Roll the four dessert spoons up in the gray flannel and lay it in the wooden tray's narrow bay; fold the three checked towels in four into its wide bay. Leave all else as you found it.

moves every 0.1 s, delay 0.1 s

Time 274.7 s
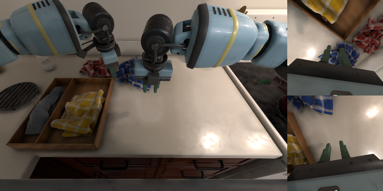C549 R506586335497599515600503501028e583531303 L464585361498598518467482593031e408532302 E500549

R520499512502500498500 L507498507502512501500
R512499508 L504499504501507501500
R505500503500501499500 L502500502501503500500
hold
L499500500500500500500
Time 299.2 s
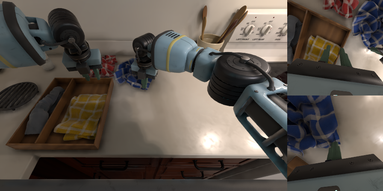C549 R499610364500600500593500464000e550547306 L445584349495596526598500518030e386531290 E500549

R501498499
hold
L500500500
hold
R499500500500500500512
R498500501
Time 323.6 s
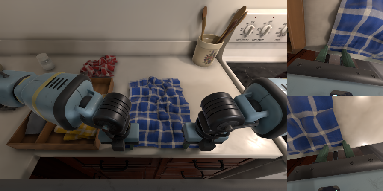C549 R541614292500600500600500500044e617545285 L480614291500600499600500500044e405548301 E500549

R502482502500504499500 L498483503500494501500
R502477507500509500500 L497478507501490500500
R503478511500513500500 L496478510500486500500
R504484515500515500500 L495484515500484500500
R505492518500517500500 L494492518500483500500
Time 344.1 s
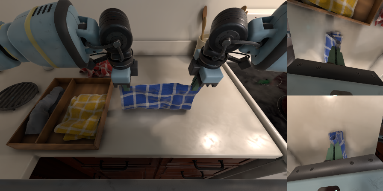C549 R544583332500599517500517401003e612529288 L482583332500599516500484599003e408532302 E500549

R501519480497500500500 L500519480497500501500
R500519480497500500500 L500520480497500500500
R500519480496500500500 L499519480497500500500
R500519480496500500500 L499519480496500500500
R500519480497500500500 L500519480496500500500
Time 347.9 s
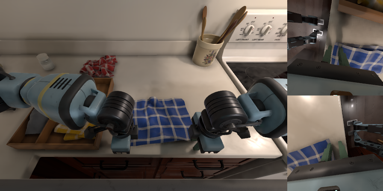C549 R544615294500600501500501400022e619545283 L482614293500600501500499600022e406551302 E500549

R500483502499498500504e500488500 L500484503499497500505
R502476504500494500500e502483498 L499476508500494500500
R503475504500490500507 L497473514500490500509e495481499
R505481504500486500500 L496477520500486500500
R507487506500483500505 L496482526500483500504
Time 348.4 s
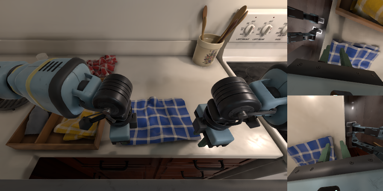C549 R545603295500600501515501401031e621538282 L481602299500600500485499599031e404543301 E500549

R508491506499482500500 L496486527500482500500
R507491506499482500503 L496486528500482500504
R506492505500482500500 L496488527500482500500
R506493505500482500503 L497489527500482500500
R505495504500482500500 L499492526500482500500
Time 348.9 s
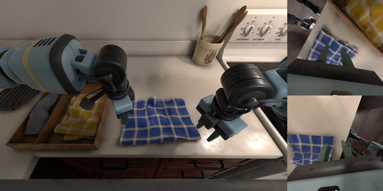C549 R549598298500600500548500412042e624537278 L478595314500600500452500587039e403540301 E500549

R504497504500481500500 L501495525501481500504
R503499504500481500500e502497498 L502497524501482500500
R502500504500482500504 L503498525500482500500
R501500504500482500500 L503499524500482500500
R502500503500482500500 L504499524500482500504
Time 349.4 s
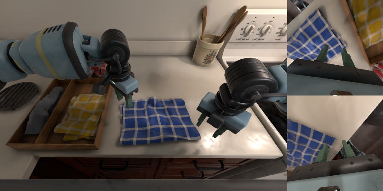C549 R550598300500600500576500435046e624536277 L479593328500600500424500565043e407539302 E500549

R502500503500482500500 L504499524500482500500
R502500503500482500503 L504499524501482500500
R502500503500482500500 L503500524501482500500
R502500503500483500500 L503499523500483500503
R502500503500486500500 L502499519500486500500
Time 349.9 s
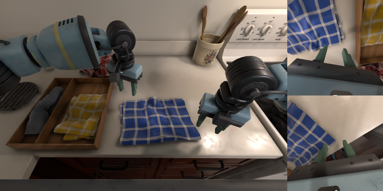C549 R552597302500600500594500465049e625537277 L481593341500600499406500535050e414539304 E500549

R501500502500490500500e501496499 L502499514501490500500
R501500501500495500500 L501500507501494500500
R500500500500498500500
hold
hold
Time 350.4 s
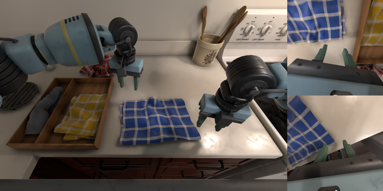C549 R552598302500600500597500474049e625536277 L482593345500600500403500525050e416539305 E500549

R492501500500498500500 L505502498500498500500
R484503500500495500500 L511504496499496500500
R475504500501493500500 L517508494499493500500
R469505499501491500500 L522509493499491500500
R466505499501490500500 L524510492499490500500e519501503
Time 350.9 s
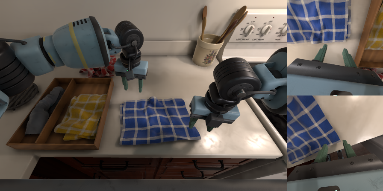C549 R542599302500600501599500485049e617537285 L489596343500600499401500515050e422541306 E500549

R466505500501490500500 L524510492499489500500
R466505499501490500500 L524510491499490500500
R466505499501490500500e468500521 L524510491499490500500
R466506499501489500500e468499519 L524510492500490500500
R467505499501490501500 L523509492500490500500
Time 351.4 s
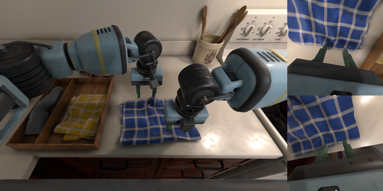C549 R523602301500600503600500505049e599537297 L502601338500600497400500496050e433543307 E500549

R473504500501492501500 L519507493499492500500
R482503500501494500500 L514506495499494500500
R490502500 L508503497
hold
hold
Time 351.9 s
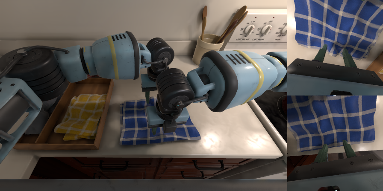C549 R514604301499600504599500514049e590538301 L509604336500600496401500486050e438544307 E500549

hold
R501503500 L500504501
R500507500 L500508501
R500512500 L500512500
R500515500 L500514500
R500516500 L500516500
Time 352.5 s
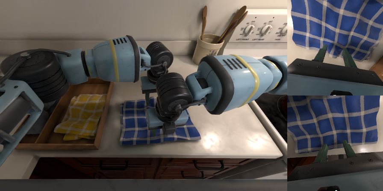C549 R514609301499600504599500513049e590541302 L509609336500600496401500486050e439547307 E500549

R500515500 L500516499
R500513500 L500512500
R500509500 L500509500
R500504500
hold
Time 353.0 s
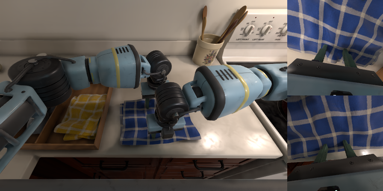C549 R514614302499600504599500513049e590545302 L509614336501600496401500486050e439550307 E500549

hold
R500501500
L500501500
R500502500 L500502500
L500503500
hold
R500503500
hold
L500504500
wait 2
R500502500499500500497 L499503500500500500496
R499503500
R499502500500500500496 L498503500499500500492
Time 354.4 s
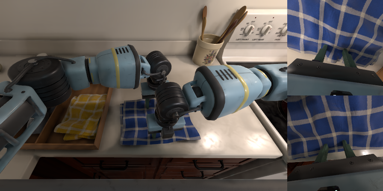C549 R514614302499600503599500513046e590545302 L508614336501600497401500486047e439550307 E500549

R499502500
R498503500500500500495 L498503500500500500496
hold
R498502500500500500496 L497504500500500501496
hold
